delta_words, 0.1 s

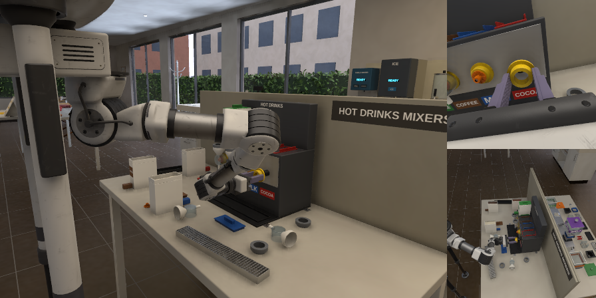R 122 336 1063, 80 -1 60, 60 0 -80, 37. Base. Camera 1246, 0 21 98, 100 0 0

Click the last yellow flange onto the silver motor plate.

R right 11 away 13 tipaway 0 close 37 B500500500
